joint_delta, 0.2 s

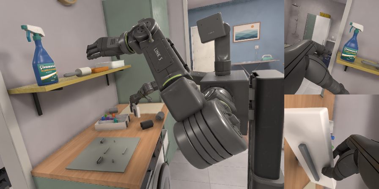R joints 96 45 -104 88 46 -44 5, 692 -242 154, 51 -49 -71, 68 73 -1, 9, tips 13 23 104, 14 50 106, 5 38 52, -9 36 47, -18 35 43. L joints 45 97 11 125 80 -63 99, 413 329 542, 74 -54 -40, -67 -66 -34, 81, tips 13 10 103, 18 -89 104, 3 -89 105, -11 -90 102, -24 -88 86. Torso joints 760. Base. Camera 26 795 521, 47 -85 -23, -88 -46 -12

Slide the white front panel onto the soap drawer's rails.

R482411517422450393612491t500510497i501491497m500500500r500500500l500500500 L502498500500500499499500 B500500500
